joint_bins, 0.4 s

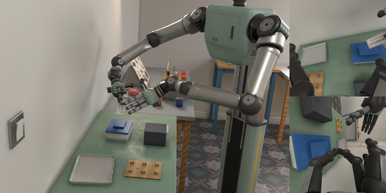R joints 35 61 -58 76 -40 43 36, 542 -273 164, 25 88 -41, 27 35 90, 0, tips 0 -8 144, 23 78 145, 0 5 146, -23 78 145. L joints 31 19 -66 102 3 -54 113, 588 -95 201, 72 -41 -56, -64 -71 -29, 126, tips 0 102 125, 23 -102 129, 0 -102 129, -23 -102 129. Torso joints 931. Base. Camera 1340 1226 754, -51 -81 -31, -85 52 5

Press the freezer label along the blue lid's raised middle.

128 128 128 128 128 128 128 0 128 128 128 128 128 128 128 128 128 128 128 128 126 116 123 121 137 106 180 255 128 128 128 128 128 128 128 128 128 128 128 128 128 128 128 128
